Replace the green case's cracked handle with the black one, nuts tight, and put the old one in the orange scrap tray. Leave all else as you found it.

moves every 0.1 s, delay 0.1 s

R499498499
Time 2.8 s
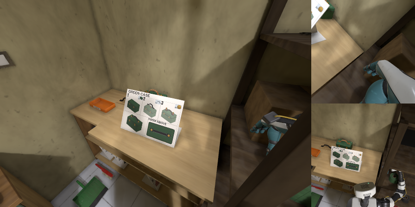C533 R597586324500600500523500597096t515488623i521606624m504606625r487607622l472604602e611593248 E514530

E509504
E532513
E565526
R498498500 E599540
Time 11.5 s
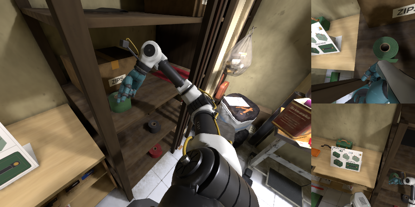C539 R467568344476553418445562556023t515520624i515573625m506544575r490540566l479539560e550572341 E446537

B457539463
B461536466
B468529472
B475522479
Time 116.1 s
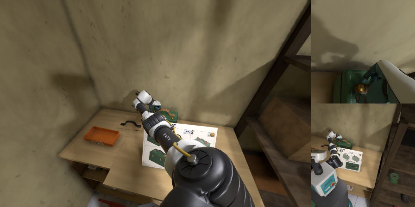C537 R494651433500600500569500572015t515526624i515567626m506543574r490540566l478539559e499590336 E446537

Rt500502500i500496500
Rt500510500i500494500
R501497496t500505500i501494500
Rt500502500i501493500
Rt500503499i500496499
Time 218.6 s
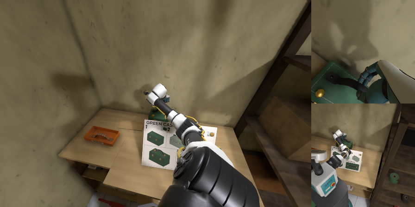C537 R511636429510599495521503598015t514532624i524561625m506561625r490543556l478542551e537598334 E446537

R500501498
R500501498
R500501498
R501500498
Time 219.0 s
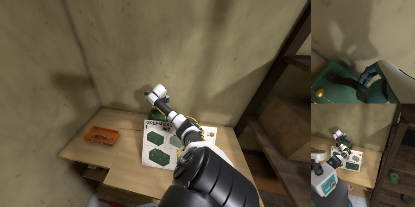C537 R511637429510599495521503598015t515532624i524561625m506561625r490543556l478542551e536598334 E446537

R502499498
R502499498
R501499498500500501500
R501500498501500502500
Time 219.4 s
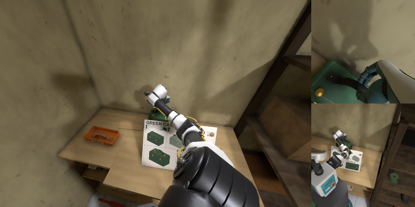C537 R512638429510599495521503598015t515531624i524560625m506561625r490543556l478542551e537598334 E446537

R501501498501500503500
R501502498
R501501499500500503500
R501501499
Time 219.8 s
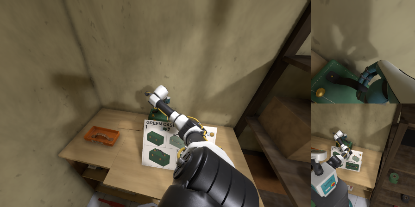C537 R512639429507600496521503598015t515531624i524561625m506561625r490543556l478542551e539598334 E446537

R501500499501500502500
R500500498501500502500
hold
R501499499500499501500
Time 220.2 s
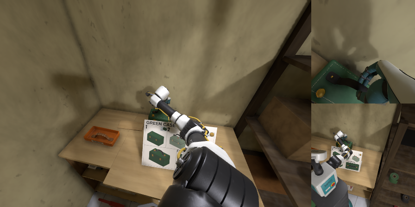C537 R512640429504600496520503598015t515531624i524560625m506561625r490543556l478542551e541597333 E446537

hold
R500499498500501500500
R500499497500502500500
R500499497500503500500
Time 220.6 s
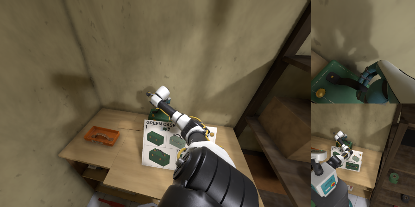C537 R512640429504600496520503598015t515531624i524561625m506561625r490543556l478542551e542597334 E446537

R500499498500501501500
R501499498501499501500
R501500499
R501501499
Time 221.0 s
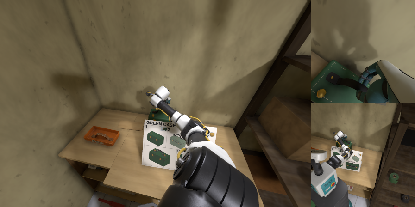C537 R512640429503600496521503598015t515531624i524560625m506561625r490543556l478542551e542597333 E446537

R501502499500500501500
R500498499500500500500t503520493i499491497
hold
hold
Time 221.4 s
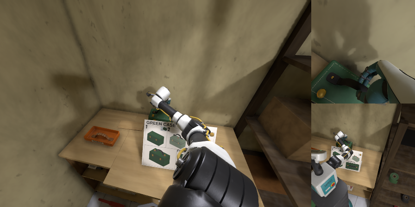C537 R512640430502600497521503598015t515531624i524560625m506561625r490543556l478542551e543597334 E446537

R501498498
hold
hold
hold
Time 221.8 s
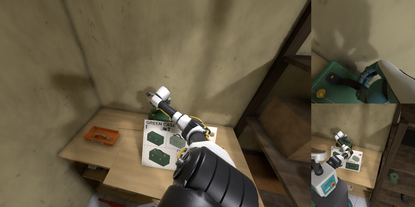C537 R512640429503600497521503598015t515531624i525561625m506561625r490543556l478542551e543597333 E446537

R501498499500501500500
hold
R500498498499501500500
R500498497500501500500
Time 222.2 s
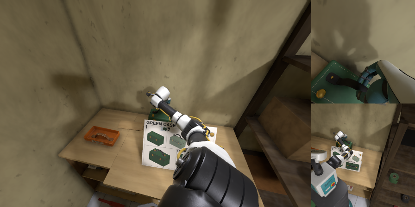C537 R512640429503600497521503598015t515531624i525560625m506561625r490543556l478542551e542597333 E446537

R500498497500502501500
hold
hold
R501499498
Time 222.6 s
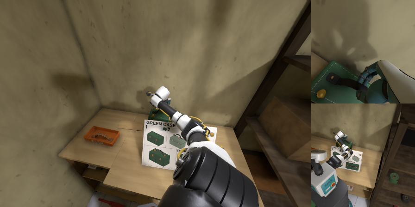C537 R512640429502600496523503597015t515532624i525560625m506561625r490543556l478542551e542597333 E446537

R501499498500500501500
hold
R502499498500500501500
R502500498500500501500
R502501498501500502500
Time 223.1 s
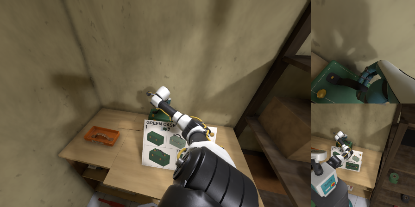C537 R512640429501600496523503597015t515532624i525560625m506561625r490543556l478542551e543597333 E446537

hold
R502502497
R503503498500501501500
R503503498500501502500
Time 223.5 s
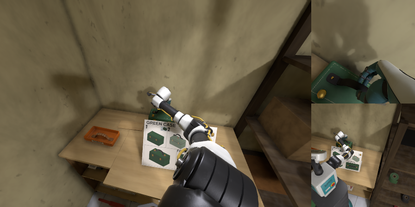C537 R512641429499600497522503597015t515531624i525560625m506561625r490543556l478542551e545596333 E446537

R501498498500500500500
hold
hold
hold
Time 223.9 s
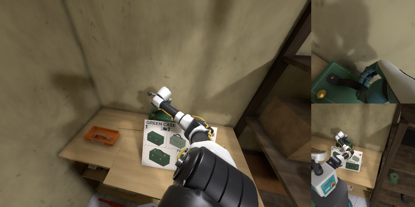C537 R512640429498600498522503597015t515532624i525560625m506561625r490543556l478542551e545596333 E446537

hold
hold
R501498498499501500500
R500497498
